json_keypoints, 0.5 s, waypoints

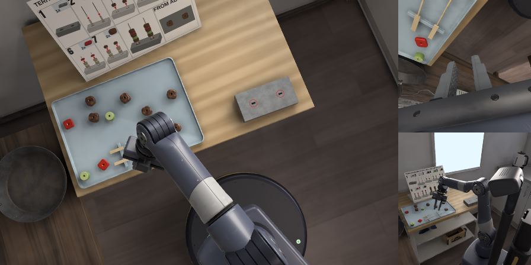R 483 79 947, -6 45 -89, -84 -50 -20, 24. Base. Camera 360 -41 1869, 10 -7 -99, -66 -75 -1
{"arm": {"points": [490.2, 25.3, 1053.8, 501.6, 90.5, 951.4, 464.5, 68.2, 942.5]}, "base": [0.0, 0.0, 0.000]}

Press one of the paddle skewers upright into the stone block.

{"arm": {"points": [516.1, -3.4, 1017.5, 549.9, 70.6, 926.6, 506.0, 71.6, 921.8]}, "base": [0.0, 0.1, 0.000]}
